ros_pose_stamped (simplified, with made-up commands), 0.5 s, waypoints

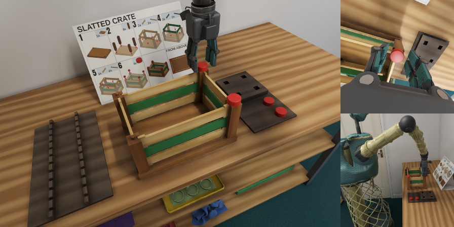R 681 -225 986, 1 0 -100, -22 -97 0, 52. Base. Camera 231 170 1361, 61 -35 -71, -57 -82 -9
pose: {position: {x: 0.6814, y: -0.2245, z: 0.9865}, orientation: {x: -0.994, y: 0.113, z: -0.003, w: 0.002}}
gripper: {position: 0.0517}
base: {forward: 0.0000, left: 0.0000, turn_left: 0.000}

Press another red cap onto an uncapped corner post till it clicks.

pose: {position: {x: 0.6263, y: -0.2875, z: 1.0178}, orientation: {x: -0.994, y: 0.113, z: -0.002, w: 0.002}}
